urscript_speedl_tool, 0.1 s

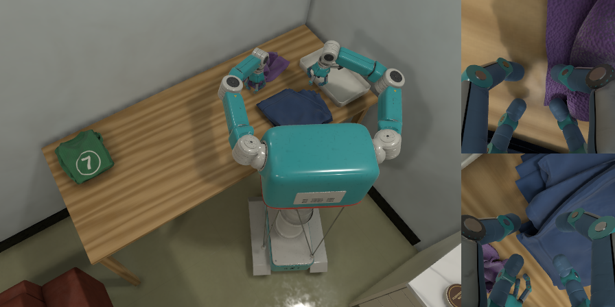R 405 1402 1152, -10 99 10, -68 0 -74, 46, tips 0 -29 123, 30 0 123, 0 30 123, -29 0 123. L 123 1555 1224, -7 99 -9, -11 8 99, 37, tips 0 24 123, 26 0 123, 0 -26 123, -25 0 122. Base. Camera 2351, 0 88 47, 100 0 0

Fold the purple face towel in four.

speedl(in_tool([0.000, 0.000, 0.000, 0.00, 0.00, 0.00]), a=5) # right
rq_move(162) # right
set_thumb([0.000, 0.000, 0.000]) # right
set_index([0.000, 0.000, 0.000]) # right
set_middle([0.000, 0.000, 0.000]) # right
set_ring([0.000, 0.000, 0.000]) # right
speedl(in_tool([0.020, -0.016, 0.003, 0.02, -0.01, 0.05]), a=5) # left
rq_move(176) # left
set_thumb([0.000, 0.000, 0.000]) # left
set_index([0.000, 0.000, 0.000]) # left
set_middle([0.000, 0.000, 0.000]) # left
set_ring([0.000, 0.000, 0.000]) # left
set_base([0.000, 0.000, 0.00])
